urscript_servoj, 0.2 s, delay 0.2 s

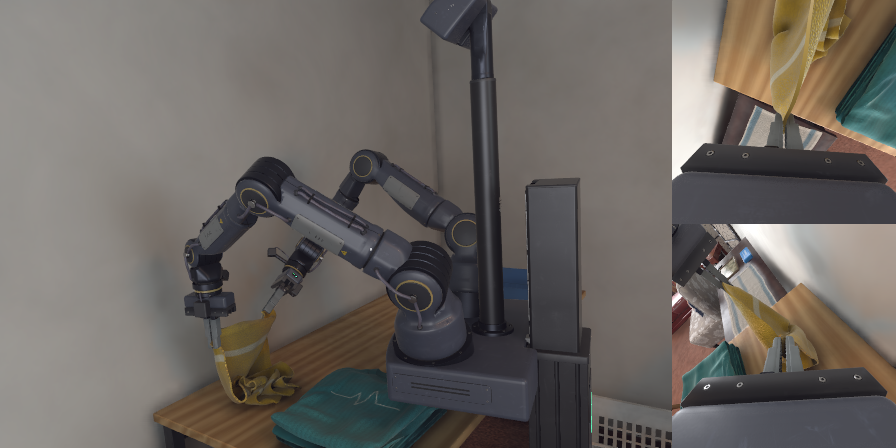R joints -6 55 -14 84 65 48 -97, 597 -44 965, 23 76 -61, 76 -53 -38, 6. L joints 5 51 11 73 -33 61 -61, 584 202 961, 0 0 -100, -99 -16 0, 3. Torso joints 594. Base. Camera -249 1125 1404, 46 -88 -15, -89 -45 -8
servoj([-0.1041, 0.9681, -0.2499, 1.4612, 1.1352, 0.8377, -1.6902]) # right
rq_move(242) # right
servoj([0.0850, 0.8957, 0.1948, 1.2803, -0.5844, 1.0652, -1.0603]) # left
rq_move(249) # left
set_torso([0.594])
set_base([0.000, 0.000, 0.0000])

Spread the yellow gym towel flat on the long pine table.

servoj([-0.1122, 0.8612, -0.2443, 1.5607, 1.1029, 0.8097, -1.8237]) # right
rq_move(238) # right
servoj([0.0735, 0.8524, 0.2251, 1.2586, -0.5774, 1.1411, -1.1445]) # left
rq_move(253) # left
